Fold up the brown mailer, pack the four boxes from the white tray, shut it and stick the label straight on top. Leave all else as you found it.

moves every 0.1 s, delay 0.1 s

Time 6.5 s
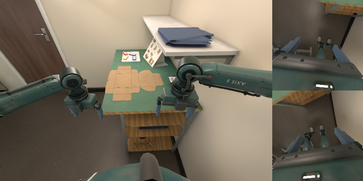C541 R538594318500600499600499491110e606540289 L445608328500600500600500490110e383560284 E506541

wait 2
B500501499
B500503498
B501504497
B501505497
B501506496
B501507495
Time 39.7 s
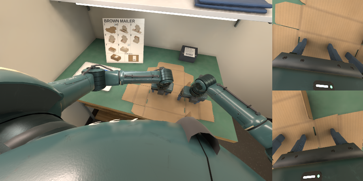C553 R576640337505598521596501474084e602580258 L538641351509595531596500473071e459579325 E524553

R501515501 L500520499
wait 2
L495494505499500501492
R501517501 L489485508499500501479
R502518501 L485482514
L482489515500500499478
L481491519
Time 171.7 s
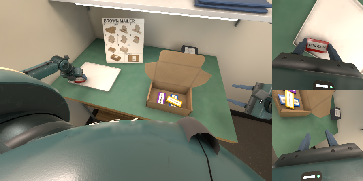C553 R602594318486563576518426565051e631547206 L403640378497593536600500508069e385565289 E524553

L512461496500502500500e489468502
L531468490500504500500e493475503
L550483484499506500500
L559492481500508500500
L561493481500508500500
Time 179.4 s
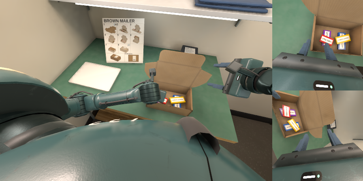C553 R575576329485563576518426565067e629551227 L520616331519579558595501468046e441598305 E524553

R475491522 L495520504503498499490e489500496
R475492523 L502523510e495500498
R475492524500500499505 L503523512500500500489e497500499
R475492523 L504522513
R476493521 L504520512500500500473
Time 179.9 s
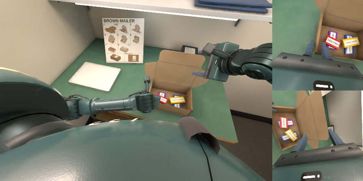C553 R561572341486563576518426565072e623552247 L518627334518576562596501472026e435599302 E524553

R485495513 L502512507
R495498505 L500504502
hold
hold
hold
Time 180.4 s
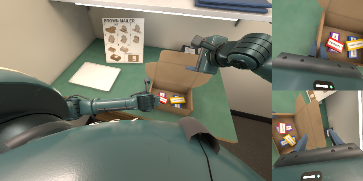C553 R556570346486563576518426565072e618552255 L519631337518576562596501472009e434599301 E524553

hold
R501510511500499500497e498501503
R501520521500499500496
R501524526500499500500
R501522523500498500478
R499514507502499500500
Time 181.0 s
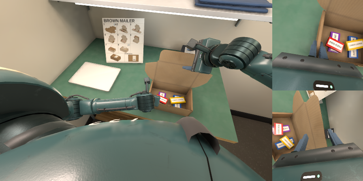C553 R556577353485563576517426565068e615554258 L519631336518576562596500472009e434599301 E524553

R497507490504500499465
R495505480505500499500
R495507480504500499468
R497509484503500499500
R498509489502500499490
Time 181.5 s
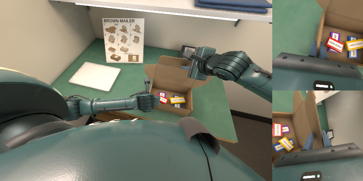C553 R555580349485558580516421560024e617558255 L519631337518576562596500472009e435599302 E524553

R500507494501500500492
R501504498502500499495
R501505502511501497493
R502503506522501495500 L500501500
R501504506526500494495
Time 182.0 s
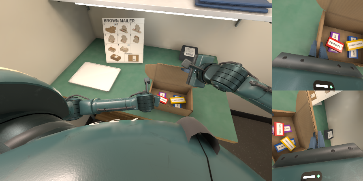C553 R554584346486552584514417554004e617562251 L519631336518576562596500472009e435599301 E524553

R502505508527500493500
R503506513528500493500
R504505517528500494500
R504506519525500494500
R504506521521500495500
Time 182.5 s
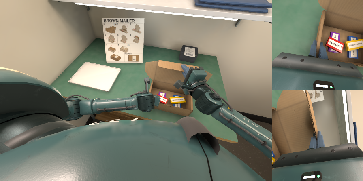C553 R556587352490504599501400504002e606587239 L519631337518576562596500473009e435599301 E524553

R505507523517501497500
R506510524513501498500
R506512523510502499500
R505513520507502499500
R501505501502502501500
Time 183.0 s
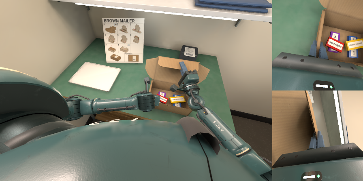C553 R558593364488479597494403478002e593596243 L519631337517576563596500473009e435599301 E524553

R495495479496502502500
R492491464494502503500e498515464
R491492460494502503500e509505468
R491496460493501503500
R490499460492501503500
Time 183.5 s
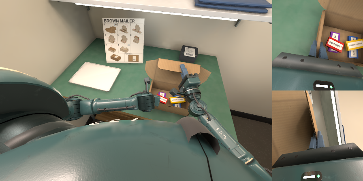C553 R556589353489484598495402483002e594599232 L519631337517576563596501473009e435599301 E524553

R490504459492500503500
R491507461491500503500
R495504477490500503500
R500499496490500503500
R504493514486500504500
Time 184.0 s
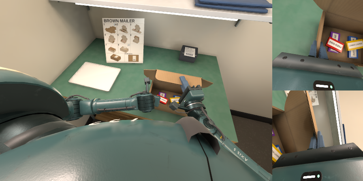C553 R551590335491498600499400498002e603596222 L519631336518576562596500472009e435599301 E524553

R505491521481499505500
R504494516486499504500
hold
R499500500
hold
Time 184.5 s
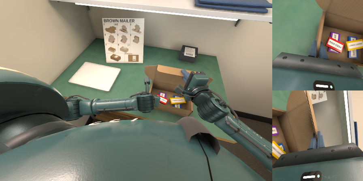C553 R553586342490519598505402520002e609586235 L519631336518576563596500472009e434599301 E524553

hold
hold
L500501501499500500515
hold
hold
hold
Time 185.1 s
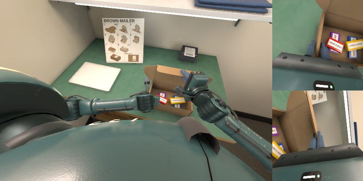C553 R553586341490519598505402520002e609586235 L519631336518576562596500472024e434599301 E524553

L499493494
L495479483
L491469482501504502505
L486467496503513504500
L483471512505520506504e469474521
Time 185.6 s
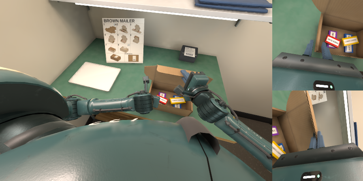C553 R553586342490519598505402520002e609586235 L516622331520576562595502468029e433599301 E524553

L483476523506524507500
L484479527507525507503
L484480528507525507500
L486483526507525507503
L489486526507525507500
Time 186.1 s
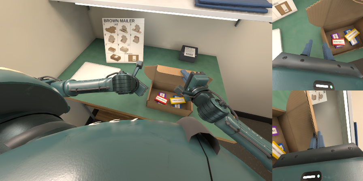C553 R553586342489519598505402520002e609586235 L507610344537572558570519431039e414582311 E524553

L491489525506525507504
L491489524506525507500
L493490524506525507504
L496491526506525507500
L502490532505526505509
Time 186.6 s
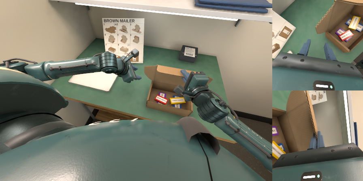C553 R553586342489519598505402520002e609586235 L503603358554572544525536410047e401562314 E524553

L511489538503526502500
L521489538501523500508
L529491530500518500500
L529495513499513499503e529502518
L521501491497509498500
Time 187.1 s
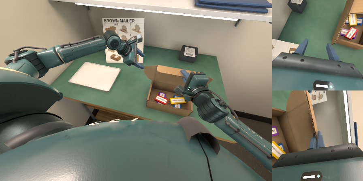C553 R553586341490519598505402520002e609586234 L512599374565572525493539408066e410560321 E524553

L513505475495506498500
L509508467492506497500
L512508467491507495500
L518508469490508494500
L526507473489510492492
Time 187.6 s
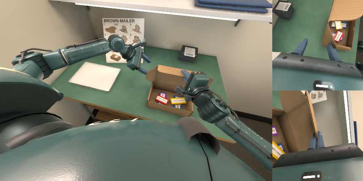C553 R553586341491519598505402520002e609586234 L519602362571570508482528406066e413562323 E524553

L531505478489511490500
L529503485491509489483
R498500500 L523502490493505489500
L517500495496502491481
L513500498499501495500
